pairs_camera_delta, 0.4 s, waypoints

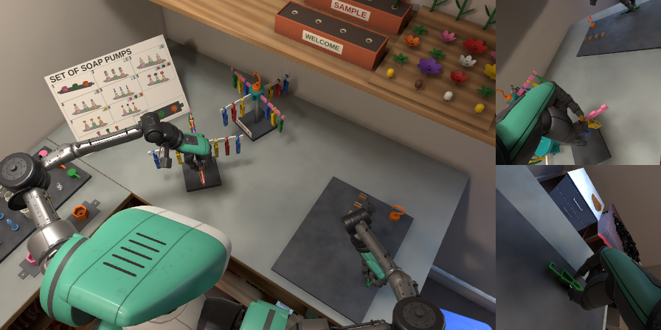R 357 327 1184, -13 74 66, 85 42 -31, 7, tips 15 31 124, 15 62 126, 6 43 74, -10 40 66, -21 39 59. L -140 6 1217, 1 57 82, -97 19 -13, 1, tips 16 -35 124, 16 -57 125, 6 -45 63, -10 -43 56, -22 -42 51. Base. Camera 1181, 0 -58 -82

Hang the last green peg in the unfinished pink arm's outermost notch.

R: position x=+0 y=+0 z=+0 rotation rx=+0.6 ry=-0.3 rz=+0.1 grip=-7 thumb thumb_x=+0 thumb_y=+6 thumb_z=-1 index index_x=+2 index_y=-8 index_z=-2 middle middle_x=+1 middle_y=+0 middle_z=-1 ring ring_x=+0 ring_y=+0 ring_z=-1 little little_x=+0 little_y=+1 little_z=-1 | L: position x=+3 y=+4 z=+7 rotation rx=+0.0 ry=-0.1 rz=-0.2 grip=-1 thumb thumb_x=+2 thumb_y=-11 thumb_z=-3 index index_x=+1 index_y=+11 index_z=-4 middle middle_x=+0 middle_y=+0 middle_z=+0 ring ring_x=+0 ring_y=+1 ring_z=+1 little little_x=+0 little_y=+0 little_z=+0 | base forward=+0 left=+0 turn_left=+0.0
